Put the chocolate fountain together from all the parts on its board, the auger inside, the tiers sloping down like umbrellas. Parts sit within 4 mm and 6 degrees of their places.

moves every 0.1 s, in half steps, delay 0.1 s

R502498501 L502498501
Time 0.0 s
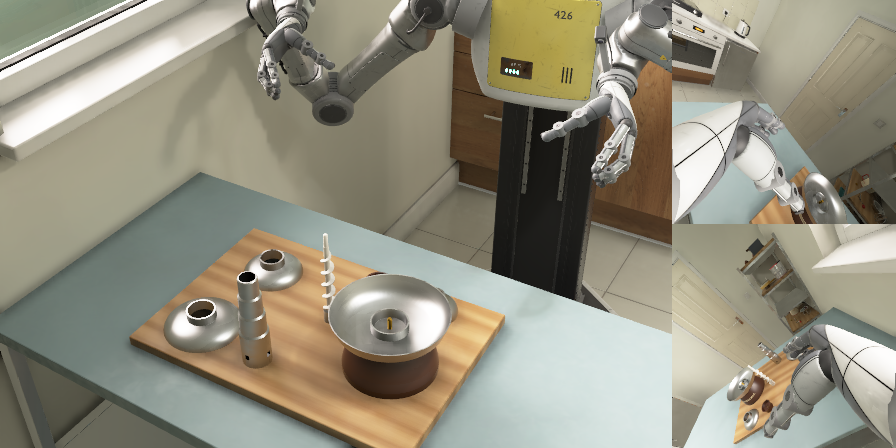C536 R475693645553534422415513449104t509490633i525612635m507613635r489613631e487751731 L586687553418539458451492587104t509510633i525388635m507387635r489387631e688691562

B500505500
B500518500
B500531500
B500535500
B500528500
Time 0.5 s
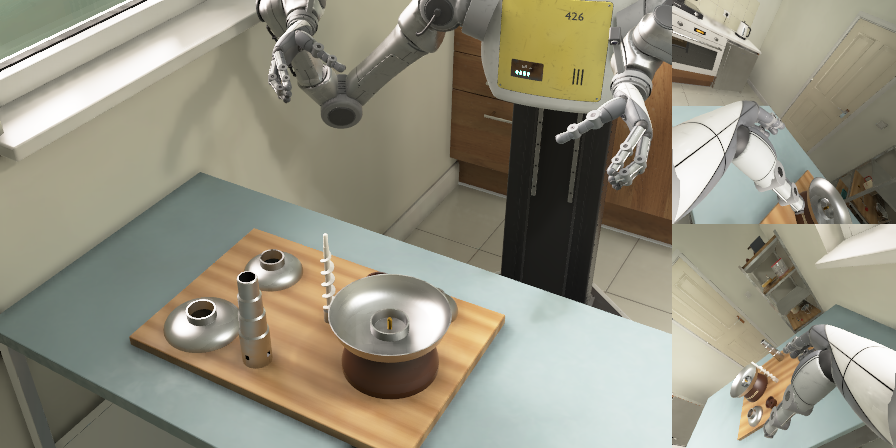C536 R483693642553534422415513449104t509490633i525612635m507613635r489613631e494751728 L594687550418539457451492587104t509510633i525388635m507387635r489387631e695691560

B500514500
hold
hold
hold
hold
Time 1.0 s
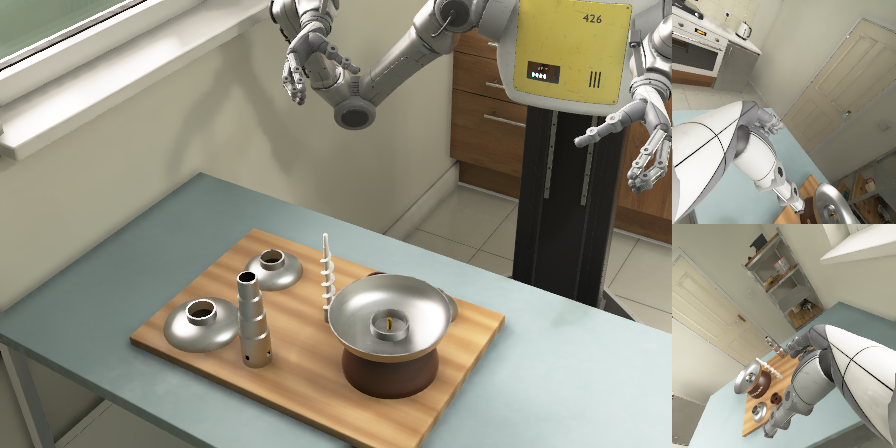C536 R487693640553534422415513449104t509490633i525612635m507613635r489613631e501751725 L598687548418539458451492587104t509510633i525388635m507387635r489387631e700691556

hold
hold
hold
hold
hold
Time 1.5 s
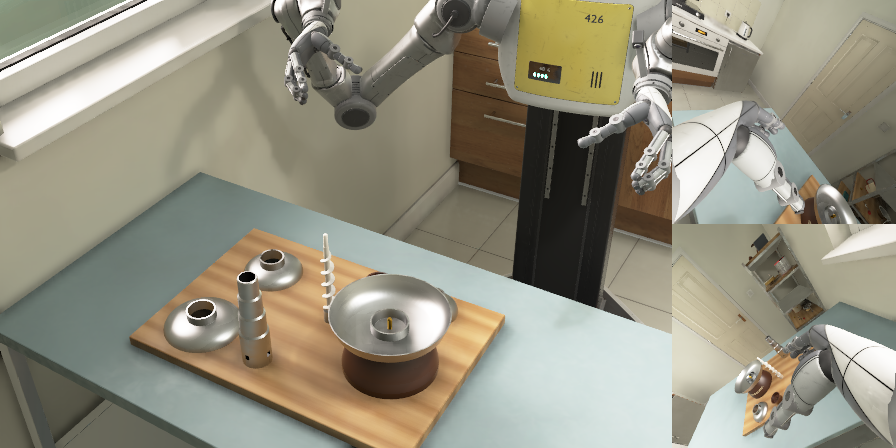C536 R488693639553534422415513449104t509490633i525612635m507613635r489613631e501751725 L600687547418539458451492587104t509510633i525388635m507387635r489387631e701691556

R502506479506502505500t500501500i500499500m500498500r500498500
R499516452509504510500t501505501i500495501m500495500r500495500
R496524430515508514500t501508500i500492500m500492500r500492500
R495528418520512519500t502510500i500490500m500490500r500490500e456472463
R496528414523512522500t502510500i500490500m500489500r500489500e449464454
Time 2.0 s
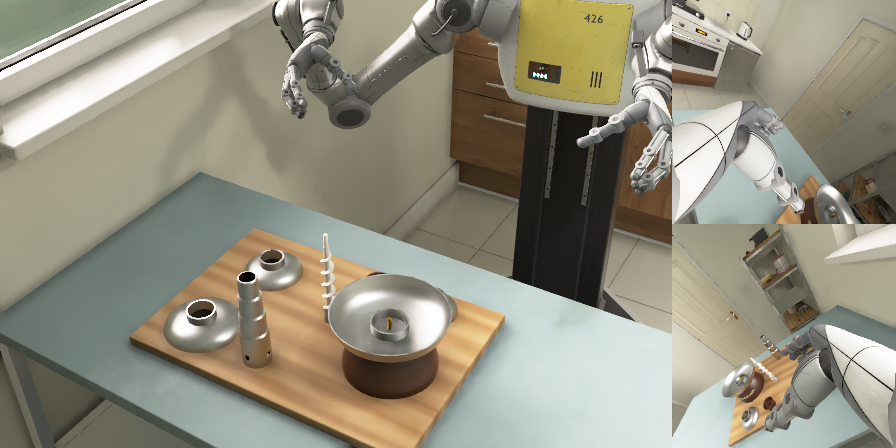C536 R487698627546545424412511453092t510497634i525605636m506606635r489606631e497749722 L600687547418539458451492587104t509510633i525388635m507387635r489387631e701691556

R498528415523512522500t502510500i500490500m500489500r500489500e449458448
R499528419523514522500t502510500i500490500m500489500r500489500e450456444
R498528421524514524500t502511500i500489500m500489500r500490500e452454437
R498528421524512524500t502511500i500489500m500489500r500490500e458454429
R500528421524512524500t502511501i500489500m500489500r500489500
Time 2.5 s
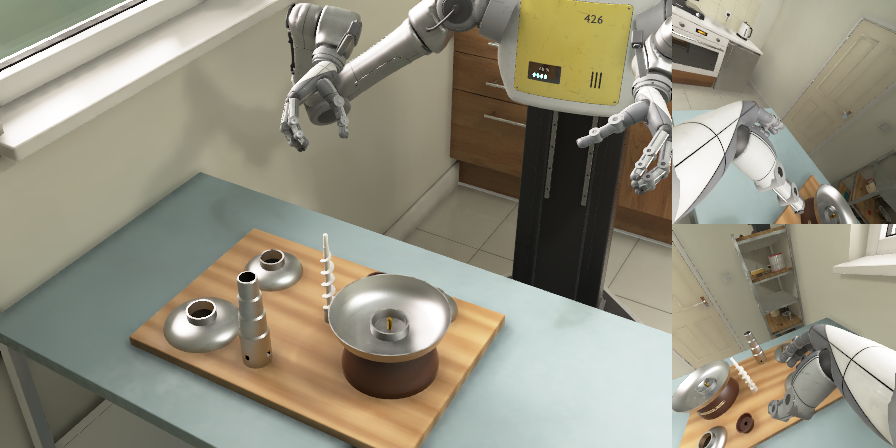C536 R484708603525571434406500465056t513515634i525586636m506587635r489588631e481736704 L600687547418539457451492587104t509510633i525388635m507387635r489387631e701691556

R500528423524514524500t501509501i500495500m500495500r500495500e456434427
R500528423525514522500t500502500i500495500m500495500r500495500e452418429
R502528422523512522500t500502500r500497500e459410423
R502532420524512524500t500505499i500495500e468410413
R501536418524512524500t500501500i500499500e483416401
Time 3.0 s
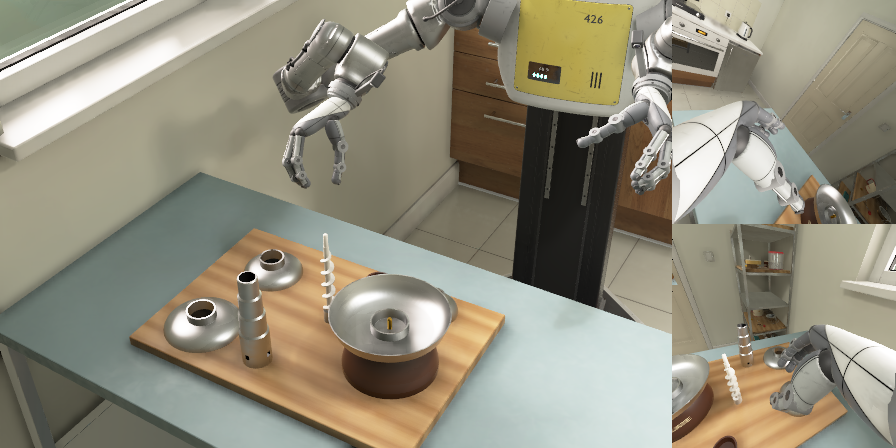C536 R483717583503586448404488474040t514522634i525578636m506579635r489579631e472720688 L600687547418539457451492587104t509510633i525388635m507387635r489387631e701691556

R504538415523512522500t500501500e498428392
R507538423520510519500t500499500e510446399
R507534431517508516500e515454410
R508526450512506511500e515464431
R507518469507504508500e513474452
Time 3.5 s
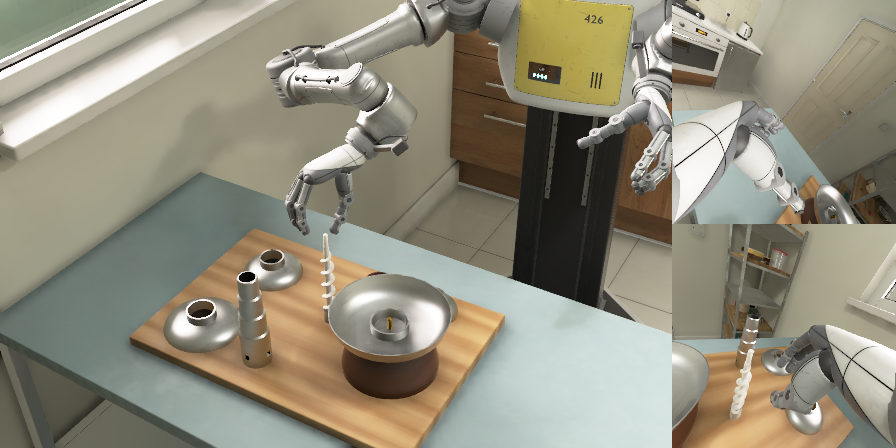C536 R483728562483593468405475480038t514524634i525578636m506578635r489579631e472700659 L600687547418539458451492587104t509510633i525388635m507387635r489387631e701691556

R506510486e507486475
hold
R501498502500500500500
hold
R502500499
R503510489e505498488
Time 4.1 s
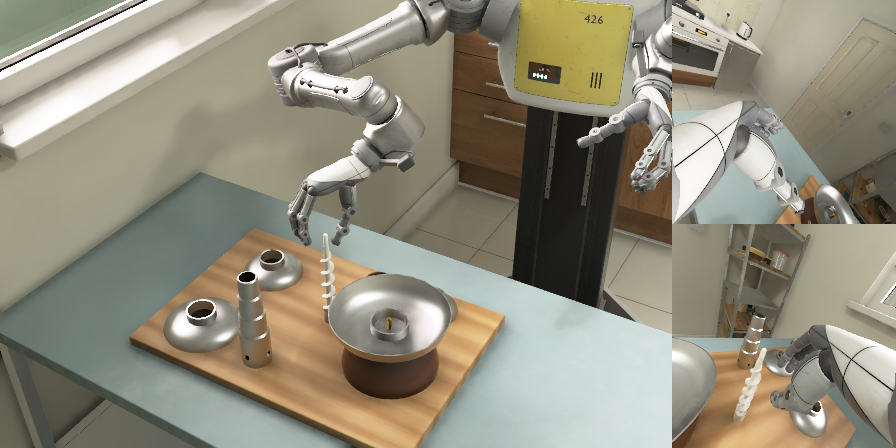C536 R483730560480593469406474480038t514524634i525578636m506578635r489579631e473698656 L600687547418539458451492587104t509510633i525388635m507387635r489387631e701691556

R505522476i500499500r500499500e508488477
R509526466t500501500m500499500e511482468
R511526466i500498500m500498500r500498500e515484464
R508522471t500502500i500498500m500499500r500498500e514486469
R506514479t500508499i500495499m500498499e510484476
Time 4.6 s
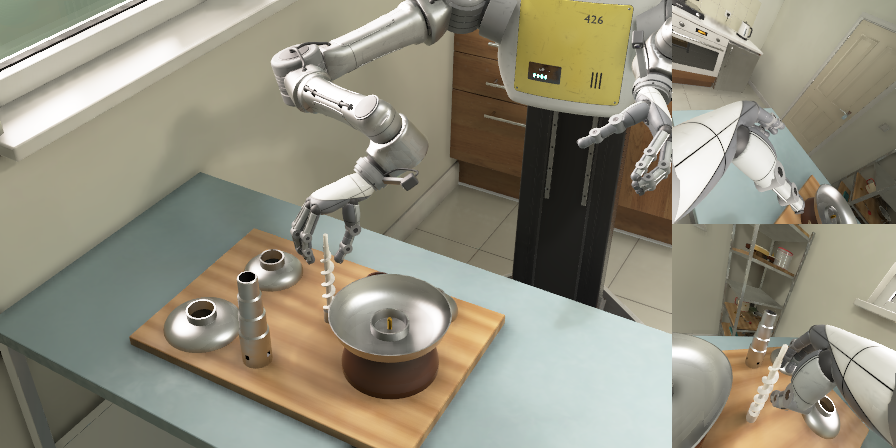C536 R485736553480593469406474480036t514524634i525577636m506577635r489578631e475695649 L600687547418539458451492587104t509510633i525388635m507387635r489387631e701691556

R504506491t500501500i500499500m500499500e506490486
Ri500501500m500499500
hold
Rt500501500i500498500m500499500r500498500
Rt501504500i500495500m500496500r500495500
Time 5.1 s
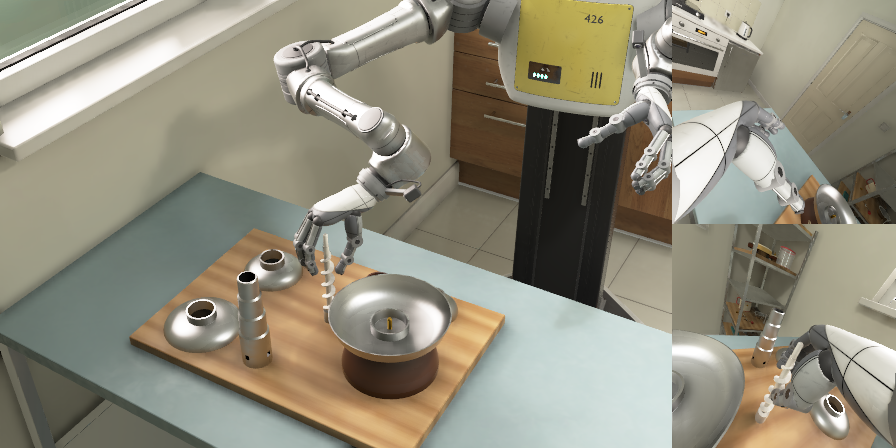C536 R485738550481593469406474480033t515526634i525575635m506576635r489576631e476692646 L600687547418539458451492587104t509510633i525388635m507387635r489387631e701691556

Ri500495500m500495500r500495500
Rt501504500i500495500m500495500r500495500
Rt500503500i500495500m500495500r500495500
Rt500503500i500495500m500495500r500495500
Rt500503500i500495500m500495500r500495500
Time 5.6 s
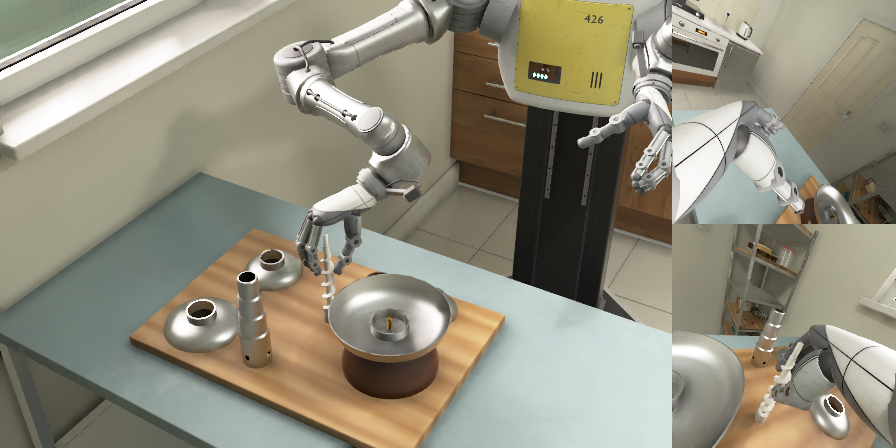C536 R485738550481593469406474480021t515531634i525568636m506570635r489569631e476692647 L600687547418539458451492587104t509510633i525388635m507387635r489387631e701691556

Rt501503500i500495500m500495500r500495500
Rt501503500i500495500m500495500r500495500
Rt501504500i500494500m500495500r500495500
Rt500499500i500499500m500495500r500495500
Rm500495500r500495500
